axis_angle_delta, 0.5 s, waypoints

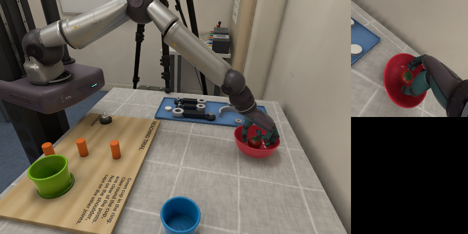R 760 185 54, 0 0 -100, 97 25 0, 58, tips 15 10 124, 24 83 126, 6 83 125, -10 40 66, -21 39 60. Base. Camera 743 -465 498, -35 78 -52, 91 42 1

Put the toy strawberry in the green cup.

position: 0.1 -0.2 -0.4; rotation: 0.05 0.06 -1.00 0.2; gripper: 5.0; thumb: 0.0 0.6 0.0; index: 0.0 -0.5 0.0; middle: 0.0 -0.5 0.0; ring: 0.0 0.0 0.0; little: 0.0 0.0 0.0
base: 0.0 0.0 0.0
